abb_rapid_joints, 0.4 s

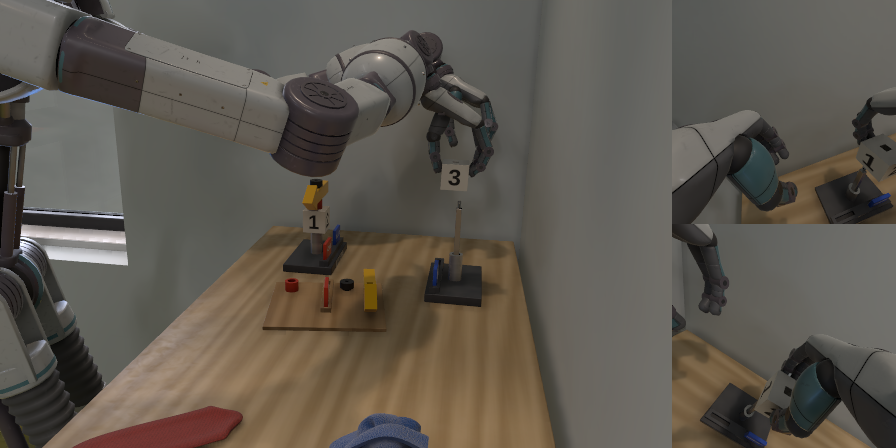R joints 79 10 -67 76 30 -96 74, 823 79 282, -2 0 -100, 94 -35 -2, 51, tips 21 23 153, 33 94 154, 9 94 154. L joints 72 25 -26 53 66 -77 -10, 915 254 307, -14 -34 -93, -92 38 0, 41, tips 21 -28 153, 30 -88 154, 6 -89 154. Torso joints 558. Base. Camera 337 -1180 549, 17 94 -29, 98 -18 0
T_ROB_R: MoveAbsJ [79.2,9.6,-66.6,76.5,29.9,-95.7,74.4], vmax, fine, tool0;
T_ROB_R: g_MoveTo 51.3;
T_ROB_R: Set_thumb [21.2,22.6,152.9];
T_ROB_R: Set_index [33.2,94.3,154.4];
T_ROB_R: Set_middle [9.3,94.3,154.4];
T_ROB_L: MoveAbsJ [71.7,25.2,-26.4,53.2,65.8,-77.1,-9.5], vmax, fine, tool0;
T_ROB_L: g_MoveTo 40.6;
T_ROB_L: Set_thumb [21.5,-27.7,153.0];
T_ROB_L: Set_index [29.6,-88.5,154.5];
T_ROB_L: Set_middle [6.0,-88.9,154.5];
Set_torso [557.9];
Set_base [0.0,0.0,0.0];

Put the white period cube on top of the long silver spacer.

T_ROB_R: MoveAbsJ [78.6,8.3,-67.4,73.2,27.7,-93.7,75.7], vmax, fine, tool0;
T_ROB_R: g_MoveTo 36.6;
T_ROB_R: Set_thumb [21.6,34.1,151.1];
T_ROB_R: Set_index [32.6,88.8,153.6];
T_ROB_R: Set_middle [9.1,88.6,153.2];
T_ROB_L: MoveAbsJ [71.8,25.2,-26.4,53.1,65.9,-77.2,-9.6], vmax, fine, tool0;
T_ROB_L: g_MoveTo 40.7;
T_ROB_L: Set_thumb [21.6,-27.8,153.2];
Set_base [0.1,0.0,0.0];
